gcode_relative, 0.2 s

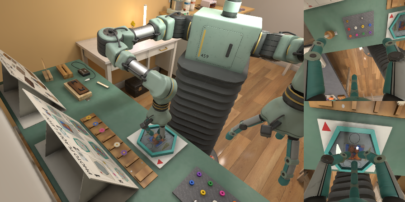R 452 -106 59, 0 0 -100, -70 -72 0, 21, tips 0 -19 146, 16 9 146, -16 9 147. L 555 213 290, 0 0 -100, 0 -100 0, 142, tips 0 82 147, 71 -41 147, -71 -41 147. Base. Camera 948 60 654, -72 -29 -63, -43 90 8

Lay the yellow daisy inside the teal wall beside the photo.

T1 G91 G1 X6.2 Y-58.0 Z-0.4 A0.0 B0.0 C-1.0 S21.6
T2 G91 G1 X0.0 Y-1.3 Z0.3
